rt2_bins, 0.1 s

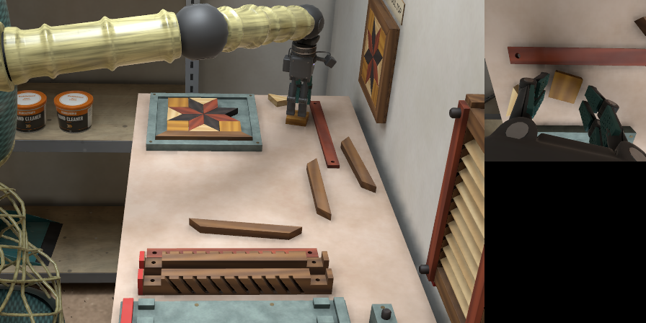R 898 161 50, 0 0 -100, -37 -93 0, 66. Base. Camera 407 -1704 1005, 16 85 -51, 99 -16 4

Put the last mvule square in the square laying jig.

0 128 128 126 128 128 128 106 128 128 128
